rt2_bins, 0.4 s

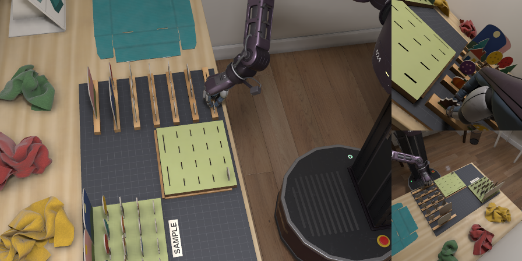R 533 -109 44, 8 0 -100, 100 -1 8, 0, tips 12 32 104, 13 47 106, 6 37 62, -8 33 56, -18 33 50. Base. Camera 727 744 1206, -9 -55 -83, -99 16 0

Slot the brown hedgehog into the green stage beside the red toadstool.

0 128 129 140 128 128 128 255 129 131 126 129 125 127 128 128 127 128 128 126 129 128 127 128 128 128
